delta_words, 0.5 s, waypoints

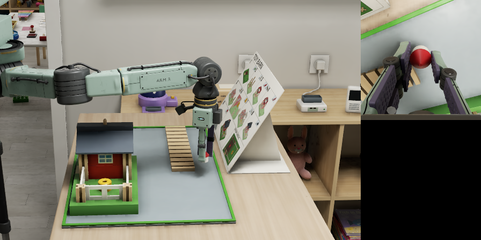R 81 731 1579, 0 100 0, -29 0 -96, 27. Base. Camera 815, 1 37 93, 100 -2 0

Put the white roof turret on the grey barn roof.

R left 165 up 122 near 12 ccw 4 close 27 B500500500
